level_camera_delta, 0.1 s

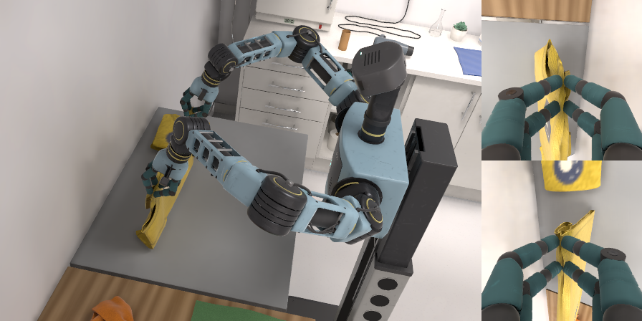R -70 889 1280, -39 92 7, 91 39 -16, 0, tips 19 -10 129, 19 7 128, -19 8 129, -19 -8 129. L -132 889 926, -39 92 7, -91 -39 16, 0, tips 18 10 129, 19 -6 128, -19 -8 128, -19 8 129. Base. Camera 1152, 6 64 76, 100 -10 0

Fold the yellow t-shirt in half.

R517515498499500496499t500526484i500465472m500464471r500537471 L516515497499501496500t500474484i500534472m500536471r500464471 B500500500
